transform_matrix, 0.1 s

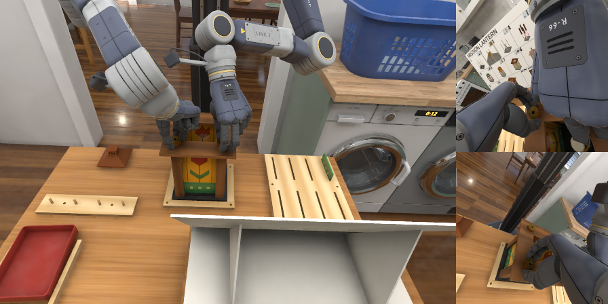R 504 -51 188, 0 1 -100, -95 31 0, 22, tips 17 28 124, 24 65 125, 6 65 125, -9 41 56, -22 41 52. L 504 58 189, 1 -1 -100, -93 -38 -1, 23, tips 14 -27 125, 24 -65 125, 6 -65 125, -10 -41 57, -22 -42 52. Base. Camera 973 46 577, -74 4 -67, 0 100 6
right matrix: -0.308 -0.952 0.001 0.504 -0.951 0.308 0.008 -0.051 -0.008 0.002 -1.000 0.188; gripper: 0.022; thumb: 0.017 0.028 0.124; index: 0.024 0.065 0.125; middle: 0.006 0.065 0.125; ring: -0.009 0.041 0.056; little: -0.022 0.041 0.052
left matrix: 0.378 -0.926 0.008 0.504 -0.926 -0.378 -0.007 0.058 0.009 -0.005 -1.000 0.189; gripper: 0.023; thumb: 0.014 -0.027 0.125; index: 0.024 -0.065 0.125; middle: 0.006 -0.065 0.125; ring: -0.010 -0.041 0.057; little: -0.022 -0.042 0.052
base: 0.000 0.000 0.000

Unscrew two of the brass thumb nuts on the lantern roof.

right matrix: -0.299 -0.954 0.000 0.503 -0.954 0.299 0.004 -0.051 -0.004 0.002 -1.000 0.188; gripper: 0.029; thumb: 0.016 0.025 0.124; index: 0.024 0.069 0.125; middle: 0.006 0.069 0.125; little: -0.021 0.041 0.051
left matrix: 0.386 -0.922 0.001 0.503 -0.922 -0.386 0.001 0.058 -0.001 -0.001 -1.000 0.188; gripper: 0.029; thumb: 0.015 -0.025 0.124; index: 0.024 -0.069 0.125; middle: 0.006 -0.068 0.125; little: -0.022 -0.041 0.052
